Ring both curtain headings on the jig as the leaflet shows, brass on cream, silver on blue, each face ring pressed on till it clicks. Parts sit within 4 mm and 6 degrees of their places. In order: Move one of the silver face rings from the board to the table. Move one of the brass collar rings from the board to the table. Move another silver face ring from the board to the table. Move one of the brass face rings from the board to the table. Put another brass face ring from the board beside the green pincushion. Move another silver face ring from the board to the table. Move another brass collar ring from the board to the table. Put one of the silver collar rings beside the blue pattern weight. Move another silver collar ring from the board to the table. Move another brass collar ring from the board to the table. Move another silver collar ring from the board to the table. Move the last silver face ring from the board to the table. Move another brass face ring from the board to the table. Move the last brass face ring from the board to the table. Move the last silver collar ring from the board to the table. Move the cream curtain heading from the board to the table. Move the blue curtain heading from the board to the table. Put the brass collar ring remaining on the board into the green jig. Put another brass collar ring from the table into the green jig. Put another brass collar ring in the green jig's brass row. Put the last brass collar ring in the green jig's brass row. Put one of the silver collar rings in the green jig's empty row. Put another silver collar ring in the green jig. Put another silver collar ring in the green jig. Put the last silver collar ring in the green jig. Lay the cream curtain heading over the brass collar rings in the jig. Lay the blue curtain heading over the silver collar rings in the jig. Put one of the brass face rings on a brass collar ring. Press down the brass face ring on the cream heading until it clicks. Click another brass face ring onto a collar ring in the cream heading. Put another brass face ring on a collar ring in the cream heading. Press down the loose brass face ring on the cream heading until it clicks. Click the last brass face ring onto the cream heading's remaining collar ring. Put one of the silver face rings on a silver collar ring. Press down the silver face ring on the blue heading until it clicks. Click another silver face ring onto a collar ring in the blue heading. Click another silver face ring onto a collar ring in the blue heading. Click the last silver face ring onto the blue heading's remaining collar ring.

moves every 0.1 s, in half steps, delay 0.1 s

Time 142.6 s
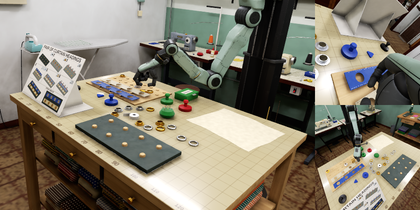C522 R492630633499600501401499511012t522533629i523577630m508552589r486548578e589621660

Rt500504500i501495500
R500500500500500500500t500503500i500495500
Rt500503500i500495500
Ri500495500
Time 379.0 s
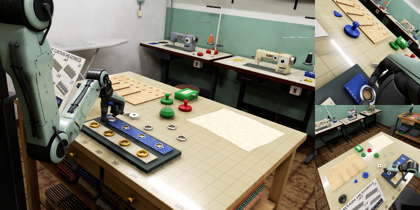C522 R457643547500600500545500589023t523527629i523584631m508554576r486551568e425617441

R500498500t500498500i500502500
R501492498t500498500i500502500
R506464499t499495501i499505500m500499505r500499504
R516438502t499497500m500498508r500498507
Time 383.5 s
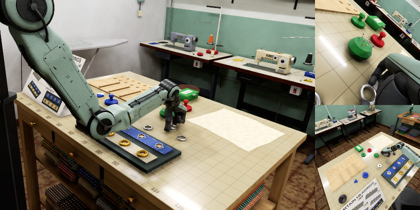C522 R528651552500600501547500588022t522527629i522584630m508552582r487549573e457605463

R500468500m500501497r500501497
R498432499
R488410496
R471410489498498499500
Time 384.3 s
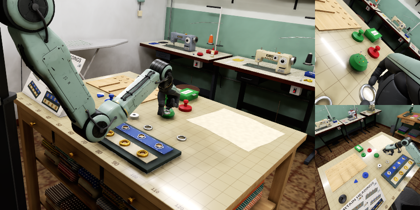C522 R513630545501600501544499590022t522528629i522584631m508553578r486550569e448610458

R403502459499494502500
R403504459499494502500
R403506459498494503500
R405508461498494503500
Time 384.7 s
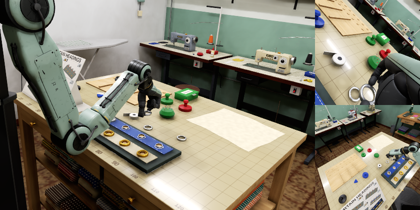C522 R489630535501600500540499592022t522528629i522584631m508553578r486550569e435615446

R419510466499494502500
R439510475
R465506487
R488504496499498502500
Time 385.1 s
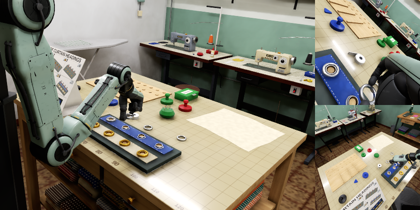C522 R476632530501600500538499593022t522528629i522584631m508553578r486550569e427617437

R500502500
hold
R500502500t500504499i501494497r500501500
R501522498t501509498i502489496m500500501r500501501
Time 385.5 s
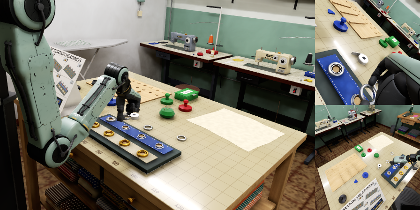C522 R476632530501600500537500593022t522528629i522584631m508553578r486550569e427617437

R500542497t501514496i503485493m500501500r500501500
R500546497m500501499
R500538500t501517495i503483493r500500498
R500528500t501517494m500500498
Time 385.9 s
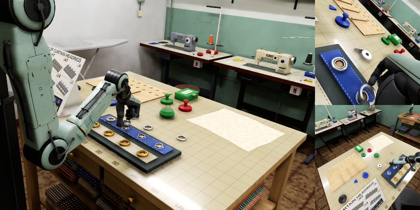C522 R476641529500600499537500593022t523527629i523584630m508554578r486551569e425618434

R498520499r500501499
R500514500r500501499
R500516500
R500520500
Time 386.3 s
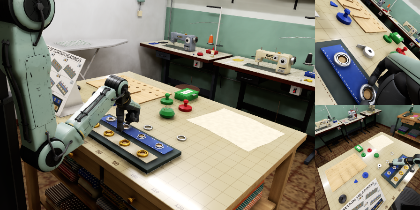C522 R476644529501600500537499593022t523527629i523584630m508554576r486552568e424618433

R500522500499500502500
R500514500
R500504500
R500502500
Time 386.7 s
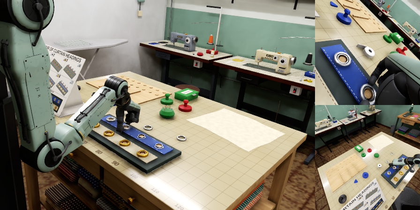C522 R476644529500600500537500593022t523527629i523584630m508554576r486552567e424618433

hold
hold
R500502500t500509497i501491497
R500500500t500499500i500499500
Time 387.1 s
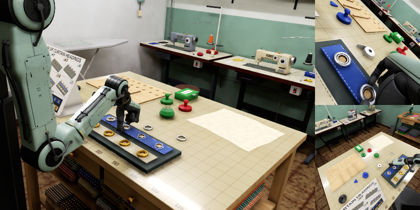C522 R476644529500600500537500593022t523527629i523584630m508554576r486552567e424618433

Ri500501500
R500498500t500499500
Rt500499500i500502500
R500492500t500498500
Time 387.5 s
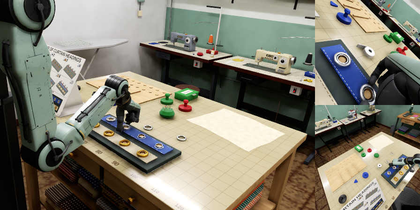C522 R476644529500600500537500593024t523526629i523585631m508554576r486552567e424618433

R506462499t499496501i499505500m500500501r500500501
R517434500t499497500m500499506r500498505
R547436500m500500507r500497508
R578454498m500500507r500497508
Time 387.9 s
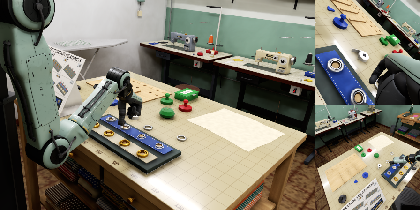C522 R483631529500600500537500593030t522523629i522590631m508553583r487549574e429617439

R598476497m500500507r500499506
R604492496499502502500r500500504
R604498496m499499504r500500503
R604500496
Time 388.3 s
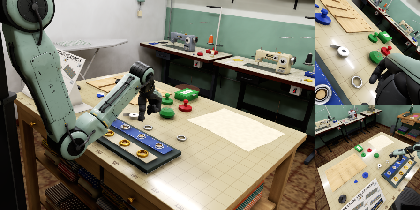C522 R506630528499600500538501593029t522523629i522590631m508552589r487548579e442614448

R604504496m500500501
R604510496
R600524496501502498500
R593538498
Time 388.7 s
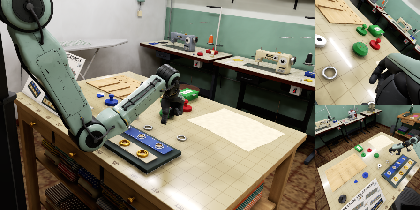C522 R526632528498600500538501592030t522523629i522590631m508553590r487548580e456609452

R576544498
R554538497
R528522498
hold
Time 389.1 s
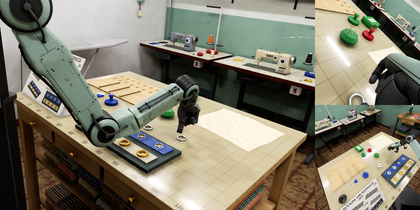C522 R539640527498600500538501592030t522523629i522590631m508553590r487548580e463606454

hold
R497502500
R500496500
R500472500
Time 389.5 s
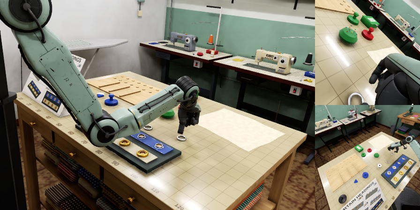C522 R539640527499600500538500592030t522523629i522590631m508553590r487548580e462606454

R498452499
R489470495
R483504490
R486532492500500500500
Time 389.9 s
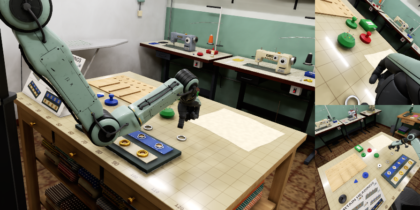C522 R537635526500600500538500592030t522523629i522590631m508553590r487548580e461606453

R494540495
R497528498
hold
hold
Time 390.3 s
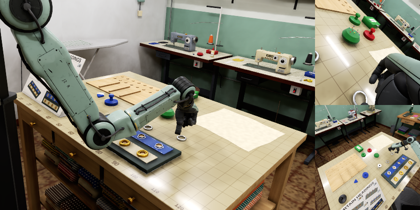C522 R536640525500600500539500592030t522523629i522590631m508553590r487548580e459608452

R498500499
R500506500
R505526504
R506548505498500499500
R505550504
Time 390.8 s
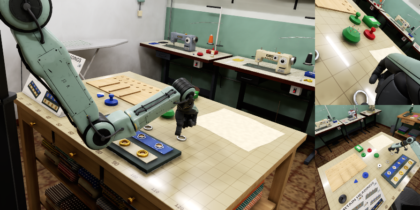C522 R537646526500600500538500592030t522523629i522590631m508553590r487548580e459608452

R502540501
R500522500
hold
hold
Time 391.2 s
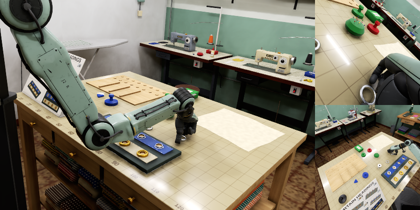C522 R537651526500600500538500592029t522523629i522590630m508553590r487548580e458608452

Rt500503500i500497500
R500504497t500504500i500495501
hold
Rt500504500i500495501
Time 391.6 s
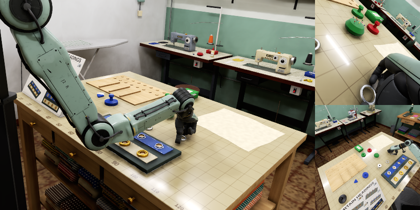C522 R537651526501600500539500592025t522526629i522587630m508553590r487548580e458608451

R498504499t500504500i500495500
Rt500499500i500499500
Rt500501499i500498499m500500499r500500499
Rt501502499i501497499m500499496r500500496
hold
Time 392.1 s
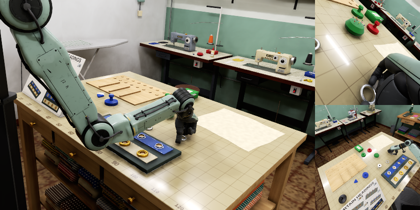C522 R537651526501600500539500592022t522527629i523585630m508552587r487548577e458608451

Rt501503499i501496499m500500496r500500496
Rm500500496r500500497
Rt500503499m500500496r500500497
Rm500500496r500501497
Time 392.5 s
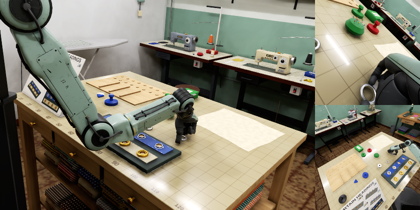C522 R537651526501600500539500592022t522527628i523585630m508552583r487548574e458608451

R498484499
R498448499m500501497r500501497
R494418498
R480408493500502500500
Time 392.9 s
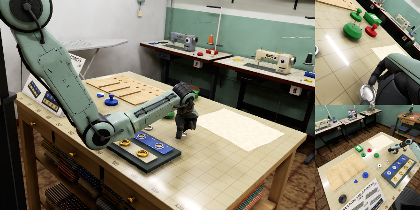C522 R537641526501600500539500592022t522528629i523584630m508553579r487550570e459608452

R455422487m500501499r500501499
R425454478499504502500
R405482471499504502500
R400494467499504502500
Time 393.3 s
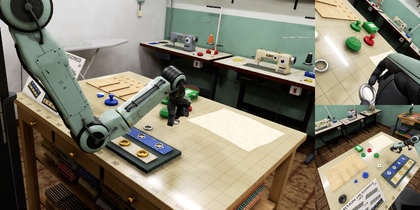C522 R519630520501600500542499591023t522528629i523585630m508554578r486551569e450612448

R399502469500504503500
R399508469500504503500
R408512470499504502500
R424512475
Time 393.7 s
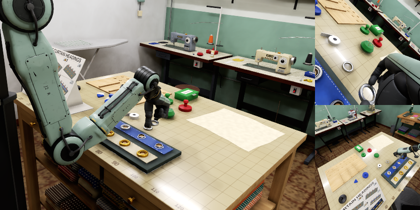C522 R500631514501600500545499590023t522528629i523585630m508554578r486551569e433617438

R450508484499502502500
R478504494
R496502499
hold
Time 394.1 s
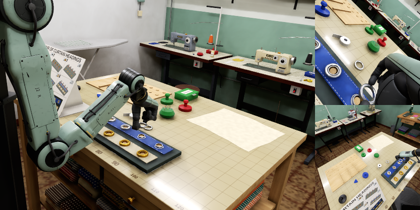C522 R494632512501600500545500589023t522528629i523585630m508554578r486551569e428618434

hold
R498524499t501507498i501492498m500499501r500500501
R500546497t501512496i501487496
R501546498t501514495i502486495
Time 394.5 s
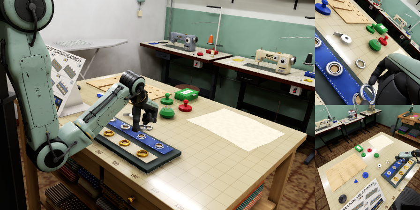C522 R494637512500600500545500589022t522528629i523584630m508553579r486551570e426618433

R501538498t501515495i502485494m500500499r500500499
R500530500t501516495i503484494m500501498
R500520500r500501498
R500516500t501517494
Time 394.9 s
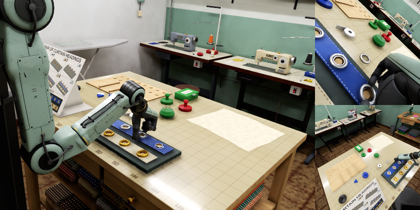C522 R494644512501600500545499589022t523527629i523584630m508554577r486551568e424618431

R498518499
R498524499499500502500
R500526500
R500516500
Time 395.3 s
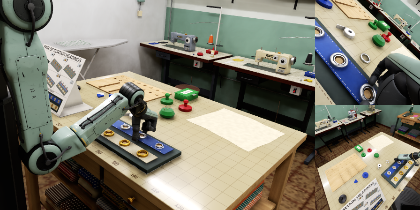C522 R494644512501600501545499589023t522527628i523584630m508554577r486552568e424618430

R500506500
R500504500
hold
hold
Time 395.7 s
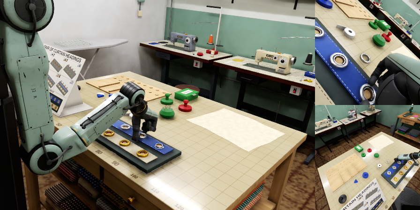C522 R494644512500600500545500589023t522527629i523584630m508554577r486552568e424618431

Rt500509497i501491497m500500499
R500504500t500499500i500499500m500501500
R500502500i500501500m500500501
Rt500499500m500500501
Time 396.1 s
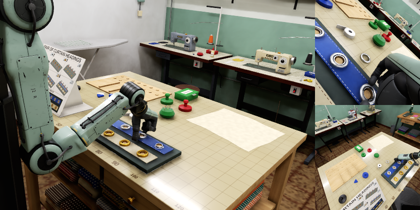C522 R494644512500600500545500589024t522526629i523584630m508554577r486552568e424618431

R500500500t500499500i500502500
R500494500t500498500i500502500
R500466503500498500500t500495500i500505500
R502438511500496500500t499497500i499504500m500499504r500498504
R509434536500486500500t500498500m500498508r500499506
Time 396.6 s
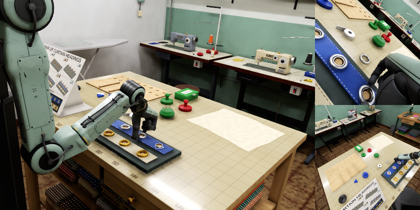C522 R494639513500600500544500590029t522523629i523588630m508554577r486552568e427618433

R514450562499474502500m500499509r500499506
R518476580499468502500m500500507r500499506
R520500589499468502500m500500504r500498505
R520522589502470501500r500499504
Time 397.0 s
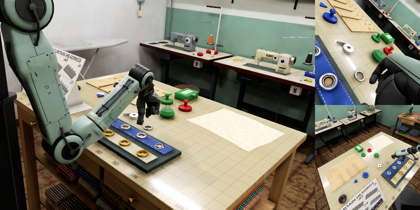C522 R498631530500600499523501597030t522522629i522590630m508553588r487549577e441614448

R517536582503472500500m500500501
R513542567503478500500m500500501r500500501
R509540549503484500500r500500501
R505524524
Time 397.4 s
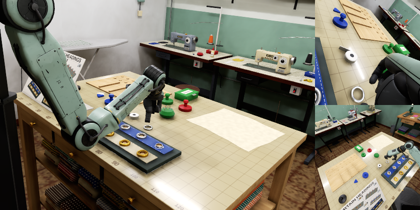C522 R501638544499600499507501600030t522522629i522590630m508552589r487549579e448610457

hold
hold
hold
R500502500
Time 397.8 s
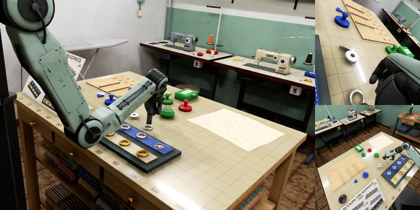C522 R501640545500600500505500600030t522522629i522590630m508552589r486549580e448610456

hold
R500502500
R500502500
hold
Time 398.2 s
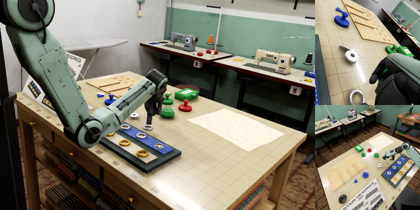C522 R501640546500600500505500600030t522522629i522590630m508552589r486549580e448610456

hold
R496524502
R492550501
R494550501
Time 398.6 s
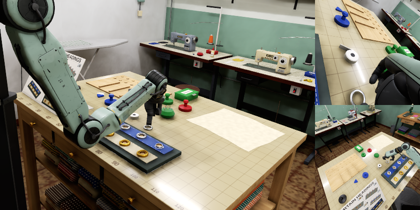C522 R501644546500600500505500600030t522522629i522590630m508552589r486549580e447611455

R497538500
R500522500
R500506500
Ri500501501
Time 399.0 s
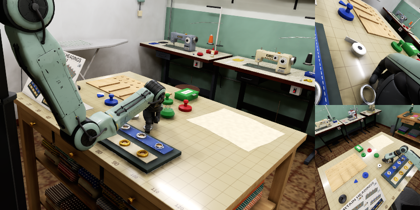C522 R500651546500600500505500600030t522522629i522589630m508552589r486549580e446612454

hold
Rt500502500i500499501
R500502500t500505500i500496501
hold
Rt500504500i500495500
